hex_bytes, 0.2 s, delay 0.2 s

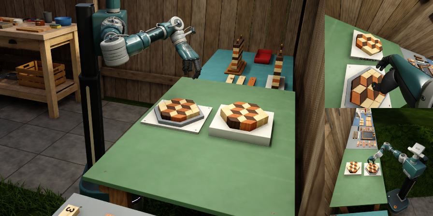R 133 458 1382, 1 100 1, 63 0 -78, 44, tips 15 17 124, 24 77 126, 7 76 125, -10 40 66, -22 39 60. Base. Camera 650, 1 41 91, 100 -1 0

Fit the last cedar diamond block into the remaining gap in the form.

8038027948008008008A0800800800800800800800800800800800800800800800800800800
